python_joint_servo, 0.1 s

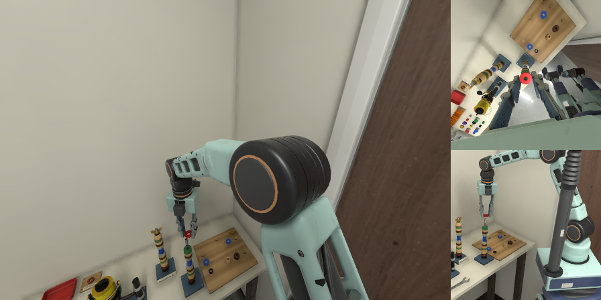R joints -39 28 12 90 -7 63 46, 384 388 294, 1 0 -100, 11 -99 0, 29. Torso joints 394. Base. Camera 11 156 800, 90 21 -38, 22 -97 0
arm.servo_j([-0.679, 0.489, 0.213, 1.563, -0.118, 1.098, 0.809])
arm.gripper.move(0.029)
torso.move(0.394)
base.move(0.000, 0.000, 0.000)

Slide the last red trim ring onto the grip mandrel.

arm.servo_j([-0.666, 0.479, 0.248, 1.591, -0.130, 1.082, 0.687])
arm.gripper.move(0.020)
